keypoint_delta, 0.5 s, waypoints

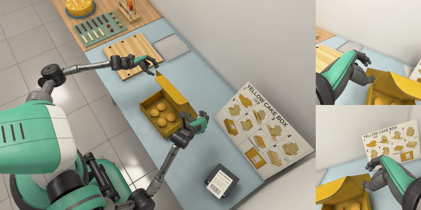R 178 980 488, -6 63 78, 100 -3 9, 38, tips 15 20 124, 24 72 125, 6 73 125, -10 41 66, -21 40 59. L -25 981 763, 73 64 -26, -35 2 -94, 38, tips 15 -20 125, 24 -73 125, 6 -73 125, -10 -40 66, -22 -39 60. Base. Camera 1965, 0 88 48, 100 1 0

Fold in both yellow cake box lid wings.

R493523523520497504487497501t500507500i500490500m500490500r500500499l500500500 L521524486509497519496497487t500491500i500509500m500510500r500500500l500500500 B500500500
